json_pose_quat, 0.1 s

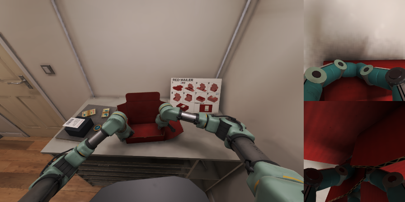R 580 -109 43, 39 5 -92, -13 99 0, 0, tips 0 -8 144, 2 7 144, -8 4 146. L 512 129 38, 30 0 -95, 74 63 23, 4, tips 0 7 144, 5 0 142, -13 -11 143. Base. Camera 107 -7 634, 79 -7 -61, -9 -100 0
{"right": {"position": [0.580, -0.109, 0.043], "rotation": [0.199, -0.065, 0.978, 0.012], "gripper": 0.000, "thumb": [0.000, -0.008, 0.144], "index": [0.002, 0.007, 0.144], "middle": [-0.008, 0.004, 0.146]}, "left": {"position": [0.512, 0.129, 0.038], "rotation": [0.137, 0.424, 0.893, 0.064], "gripper": 0.004, "thumb": [0.000, 0.007, 0.144], "index": [0.005, 0.000, 0.142], "middle": [-0.013, -0.011, 0.143]}, "base": [0.000, 0.000, 0.000]}

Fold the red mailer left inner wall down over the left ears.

{"right": {"position": [0.579, -0.110, 0.029], "rotation": [0.190, -0.065, 0.980, 0.012], "gripper": 0.003, "thumb": [0.000, -0.011, 0.144], "index": [0.005, 0.008, 0.144], "middle": [-0.008, 0.005, 0.145]}, "left": {"position": [0.514, 0.130, 0.034], "rotation": [0.135, 0.425, 0.893, 0.063], "gripper": 0.031, "thumb": [0.000, -0.021, 0.122], "index": [-0.028, 0.015, 0.111], "middle": [0.015, 0.009, 0.118]}}
